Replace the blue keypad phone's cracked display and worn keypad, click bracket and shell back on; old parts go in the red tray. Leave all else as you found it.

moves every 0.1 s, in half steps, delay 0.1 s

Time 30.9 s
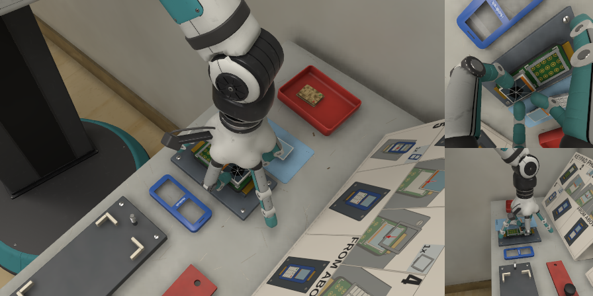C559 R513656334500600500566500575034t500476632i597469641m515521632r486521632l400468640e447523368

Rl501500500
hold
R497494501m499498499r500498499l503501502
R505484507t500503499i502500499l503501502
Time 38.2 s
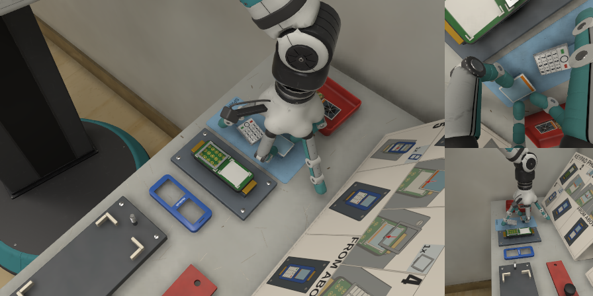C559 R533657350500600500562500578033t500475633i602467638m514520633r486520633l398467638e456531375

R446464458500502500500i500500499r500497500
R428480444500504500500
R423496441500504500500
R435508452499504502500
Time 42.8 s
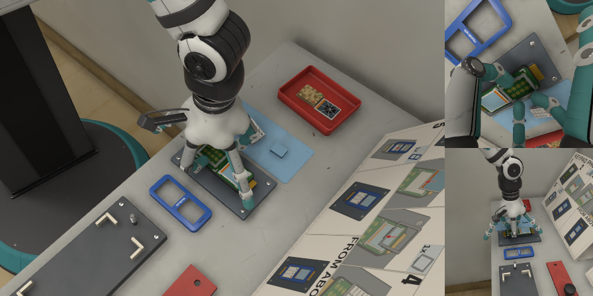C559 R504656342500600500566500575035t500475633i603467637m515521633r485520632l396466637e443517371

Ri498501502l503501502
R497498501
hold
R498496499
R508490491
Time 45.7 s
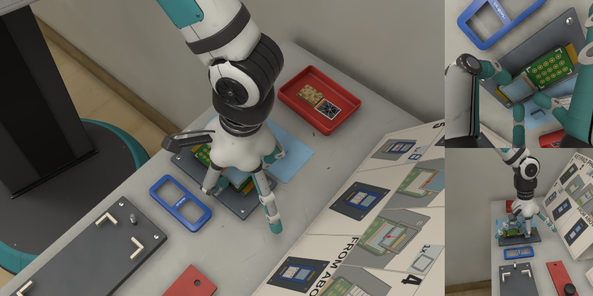C559 R513657334500600500565500576043t500470633i612464630m518524633r483524633l389464630e447524367

hold
hold
hold
Rt500503500m499498500r501499500
Rt500506500m497496500r503496500
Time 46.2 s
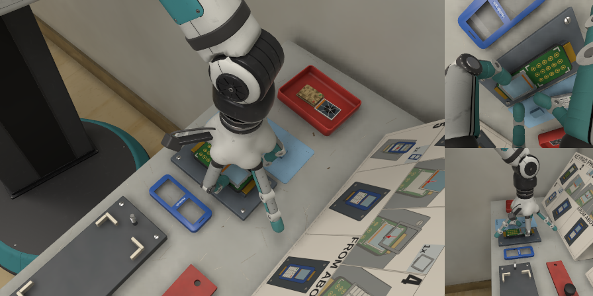C559 R513656334500600500565500576043t500470633i613464629m518524633r483524633l387463629e447523368

hold
Rt500504500m497496500r503496500
Rt500503498i499500501m498497498r502497498l501501501
Rt500501500i500499500m499499500r501499500l500501500
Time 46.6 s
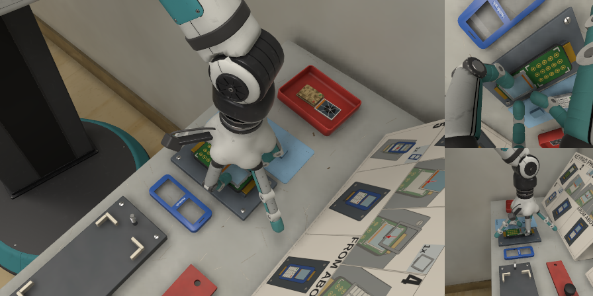C559 R513656334500600500565500576032t500477633i613464629m514519633r486519633l387463629e447523368

Rt500501499m498498499r501499499
R497500501500502500500t500504498i497501502m497496498r503496498l504501504
R497504501t500500501i500501500m500500501r500500501l500499500
R497508501i501500499m501501501l499499499
R497508501
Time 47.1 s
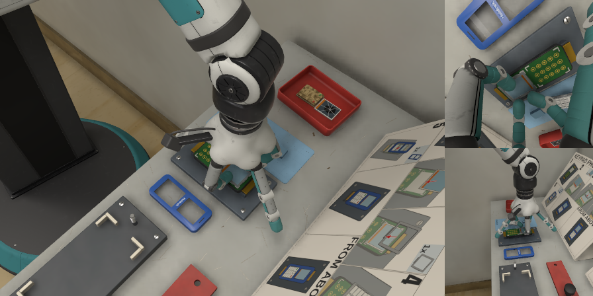C559 R513657334500600500566500575025t500480631i610464631m512516631r488517631l389464631e447523367

R497506501
R497510501
R497514501t500498501m501502501
R497516501
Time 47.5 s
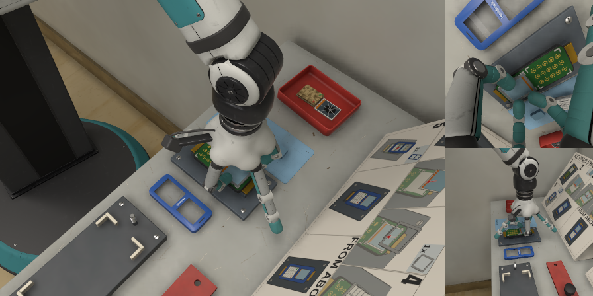C559 R513658334500600500566500575027t500479631i613463629m513517631r487517631l388463630e448524367

R496516500t500498502m501502502
Rt500498503r498502503
Rt500499501m500501501r499500501
Rt500501500i496501504m499499500r501499500l502501502
Rt500502500i494502505m498499500r501498500l504501504
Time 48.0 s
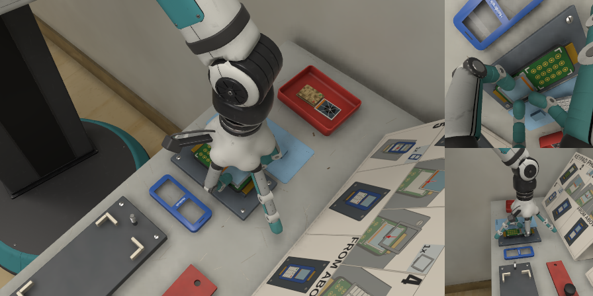C559 R514658334500600500566500575027t500479630i612464630m513517630r488517630l388464630e448524367

R496506500t500497505i496501503m502503505r498503505l503501502
R496498500t500484513i501500499m507511510r491511511l499500499
R496492500t500474516i505498496m514520515r487517513l496499496
R496490503t500474513m514520513r484521513
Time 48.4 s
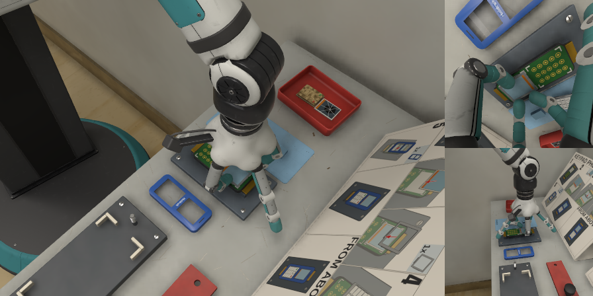C559 R514657334500600500566500575034t500475636i609464632m515520635r486520636l390464632e448524367

R501486507503500499500t500483506m511516508r488516508
R507472516505500496500t500495501i501500499m504506502r495507503
R522474535508500493500r499501501
R538482556513500489500t500501499
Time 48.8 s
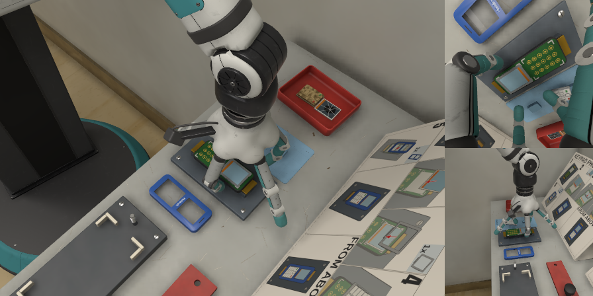C559 R515653337502600502566497575080t500452647i612463629m528539646r472539646l387463629e446522368

R547490568517500487500t500501500m500499500
R551496572519500483500
R549500571519500483500
R544504564517500487500
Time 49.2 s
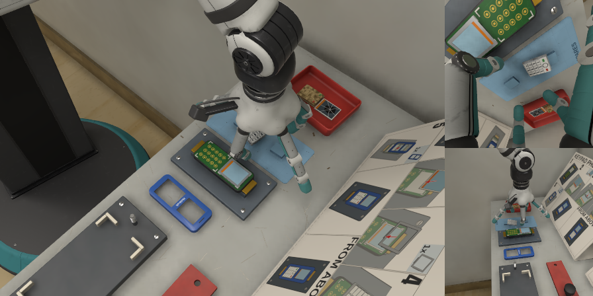C559 R527652352512598514565481574078t500453646i613463629m528538646r472538647l387463629e448522372

R532508545513500489500
R518512529508500493500
R507506513505500496500
hold
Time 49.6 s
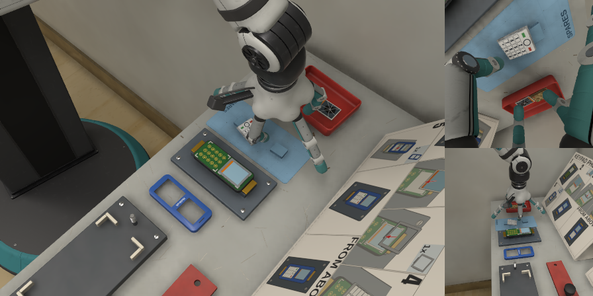C559 R534654361518596522563471572078t500453646i613463629m528538646r472538647l387463629e451525374

hold
hold
hold
R499508502
R500516504
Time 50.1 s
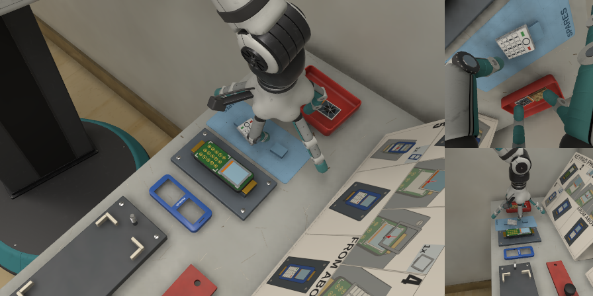C559 R534654361519596522563471572078t500453646i613463629m528538646r472538647l387463629e452525373

R498516503498500499500
R497510501
R493506505
R488500509
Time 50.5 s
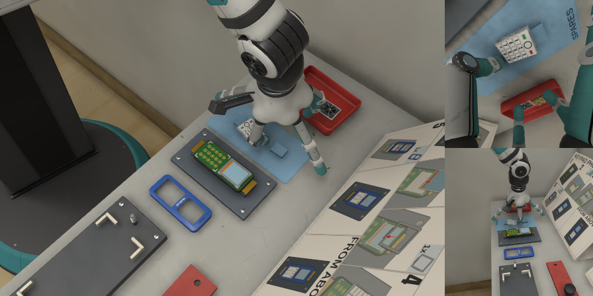C559 R534658361519596522563471572078t500453647i613463629m528538646r472538647l387463629e453527373

R485498510
R485496510
R485498510
R488498509
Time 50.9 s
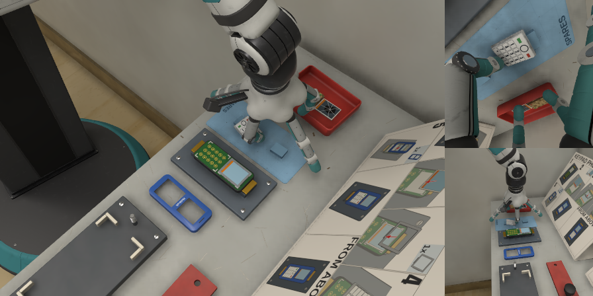C559 R532658364519596522563471572078t500453647i613463629m528538646r472538647l387463629e452525374

R489496508
R494490503
R498480499
R501474498
